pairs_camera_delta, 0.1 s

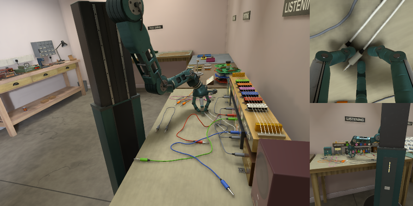R 290 44 1104, 17 95 27, -93 25 -28, 28, tips 0 -22 152, 20 11 152, -19 11 152. Base. Camera 505, -10 -92 -38

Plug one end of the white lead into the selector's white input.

position x=+1 y=-2 z=-3 rotation rx=+5.4 ry=-0.9 rz=+0.8 grip=+1 thumb thumb_x=+0 thumb_y=+0 thumb_z=+0 index index_x=+0 index_y=+0 index_z=+0 middle middle_x=-2 middle_y=+1 middle_z=+1 | base forward=+0 left=+0 turn_left=+0.0
